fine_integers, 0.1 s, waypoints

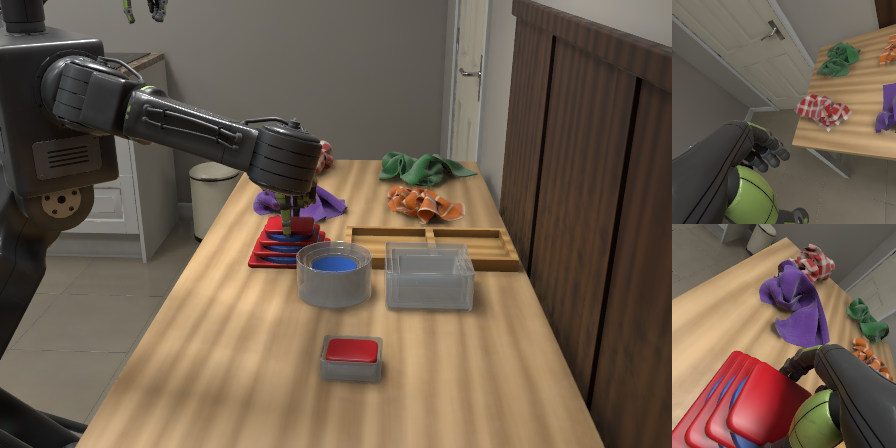R 432 -159 73, 0 1 -100, 67 75 0, 79, tips 14 0 125, 24 92 125, 7 95 125, -10 40 63, -21 39 57. L 398 372 445, 0 0 -100, -100 0 0, 55, tips 15 -12 124, 21 -82 126, 4 -82 125, -12 -83 122, -27 -84 109. Base. Camera -322 -1259 591, 58 73 -37, 78 -62 0
43215,-15907,7321,-11210,-29343,-85,7903,1432,-42,12472,2383,9225,12541,657,9497,12533,-971,4002,6311,-2064,3905,5664,39829,37162,44523,22193,-22199,-10,5495,1501,-1184,12414,2095,-8191,12572,413,-8169,12540,-1241,-8268,12163,-2741,-8436,10923,0,0,0

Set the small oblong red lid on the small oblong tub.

42980,-16174,7849,-11245,-29373,-196,6290,1577,1103,12560,2310,8481,12604,666,8899,12516,-975,4007,6074,-2017,4007,5431,39868,37123,44512,22203,-22208,-7,5491,1527,-1215,12438,2094,-8175,12570,411,-8147,12538,-1243,-8250,12161,-2797,-8502,10945,20,15,1
